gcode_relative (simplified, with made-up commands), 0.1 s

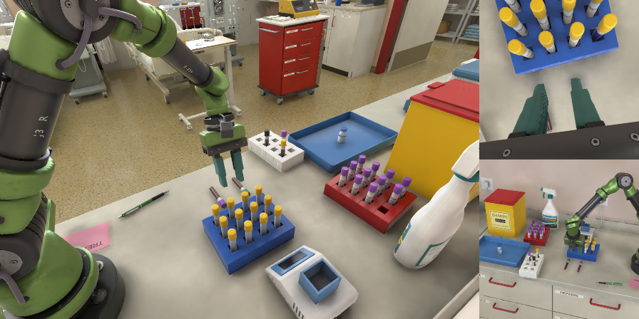R 370 73 83, -6 -36 -93, -100 8 3, 32. Camera 184 -331 477, 37 70 -61, 86 -50 -5

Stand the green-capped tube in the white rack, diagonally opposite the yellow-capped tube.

G91 G1 X5.4 Y-0.6 Z-3.3 A3.9 B-0.3 C0.5 S32.0
